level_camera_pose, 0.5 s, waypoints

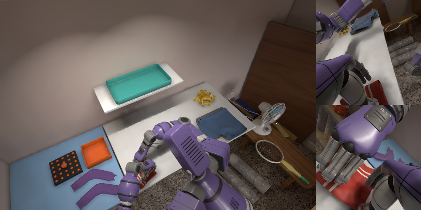R -154 1279 628, -4 100 4, -68 0 -73, 44, tips 15 18 124, 21 76 125, 4 76 125, -13 76 122. L -92 1269 547, 4 100 -4, -66 -1 -75, 44, tips 15 -17 124, 21 -76 125, 4 -76 125, -13 -76 121. Base. Camera 1329, -3 74 67, 100 3 0
R462820407496600504432500427044t500500500i500500500m500500500r500500500 L477817387504600496434499425044t500500500i500500500m500500500r500500500 B500500500

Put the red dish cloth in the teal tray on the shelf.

R465823410495600504431500428044t500501500i500499499 L483822393503600497434500425044
